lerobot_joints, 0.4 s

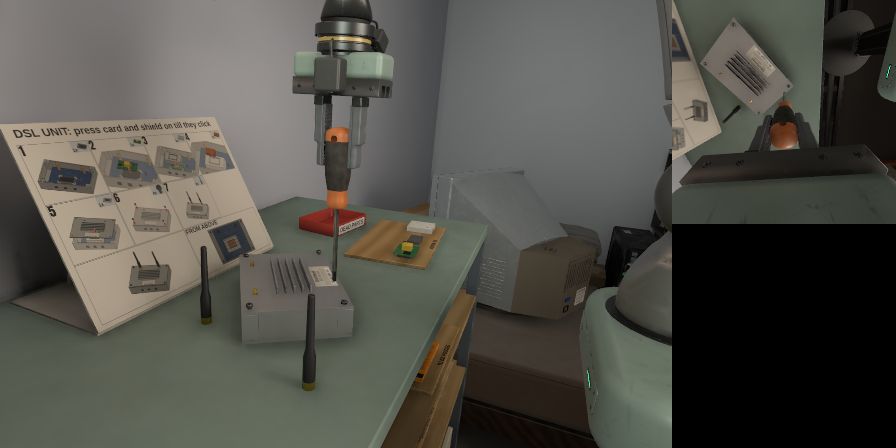R joints 11 11 33 106 -7 64 115, 459 137 247, 0 0 -100, -100 0 0, 31. Torso joints 476. Base. Camera 228 651 322, 39 -88 -28, -91 -42 4
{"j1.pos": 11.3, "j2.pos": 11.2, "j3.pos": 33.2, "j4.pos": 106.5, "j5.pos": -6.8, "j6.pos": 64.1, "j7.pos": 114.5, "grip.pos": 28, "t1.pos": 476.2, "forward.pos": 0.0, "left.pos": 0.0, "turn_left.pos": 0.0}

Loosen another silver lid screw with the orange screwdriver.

{"j1.pos": 6.6, "j2.pos": 9.3, "j3.pos": 26.5, "j4.pos": 110.0, "j5.pos": -4.8, "j6.pos": 61.6, "j7.pos": 157.6, "grip.pos": 20, "t1.pos": 476.2, "forward.pos": 0.0, "left.pos": 0.0, "turn_left.pos": 0.0}
